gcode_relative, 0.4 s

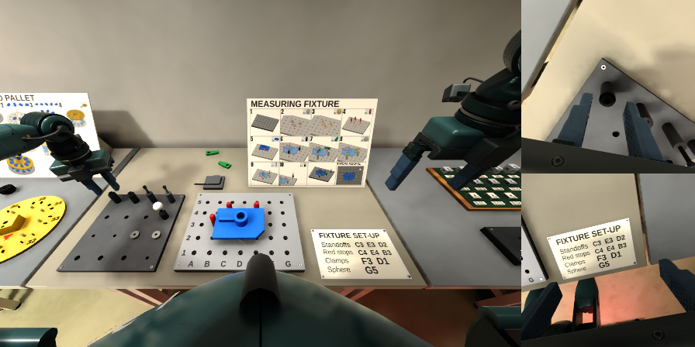R 332 -306 242, 0 0 -100, 0 -100 0, 110. L 463 471 76, 0 0 -100, 38 -93 0, 36. Base. Head 0 44. Camera 111 0 479, 72 0 -69, 0 -100 0

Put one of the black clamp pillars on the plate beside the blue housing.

T2 G91 G1 X-0.2 Y0.1 Z-20.9
